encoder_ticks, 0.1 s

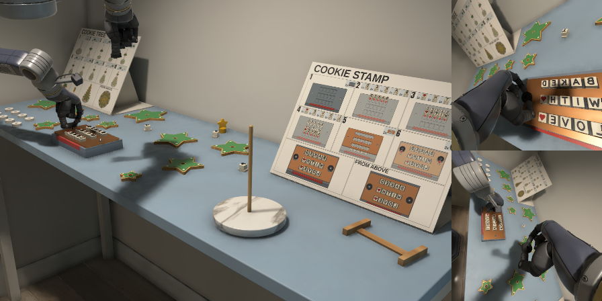R joints 75 86 -85 102 105 -63 -31, 453 -249 277, 0 0 -100, 58 82 0, 11, tips 18 28 107, 18 64 108, 6 45 63, -10 43 56, -22 42 51. L joints 12 36 -84 84 0 -97 101, 444 27 38, 0 0 -100, -84 -54 0, 11, tips 18 -28 107, 18 -64 108, 6 -45 62, -10 -43 56, -22 -42 50. Torso joints 698. Base. Camera -175 -1306 473, 64 68 -34, 73 -69 0
2897,3026,1078,3210,3246,1333,1693,11,18,28,107,18,64,108,6,45,63,-10,43,56,-22,42,51,2183,2461,1089,3009,2045,944,3200,11,18,-28,107,18,-64,108,6,-45,62,-10,-43,56,-22,-42,50,698,0,0,2048

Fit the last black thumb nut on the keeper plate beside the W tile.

2897,3026,1078,3210,3246,1333,1693,0,17,36,104,20,53,102,6,45,63,-10,43,56,-22,42,50,2232,2466,1037,3030,2046,997,3149,0,19,-36,103,20,-54,103,6,-45,62,-10,-43,56,-22,-42,50,698,0,0,2048
